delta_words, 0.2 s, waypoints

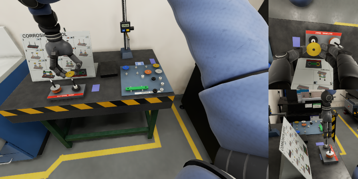R -348 384 535, -1 100 0, -99 -1 -14, 41, tips 0 -33 176, 15 31 178, -15 31 178. Base. Camera 531, 0 69 72, 100 0 0

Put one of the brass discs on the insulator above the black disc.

R right 2 down 18 near 4 tipaway 0 close 14t500508498i500492498m500491498 B500500500
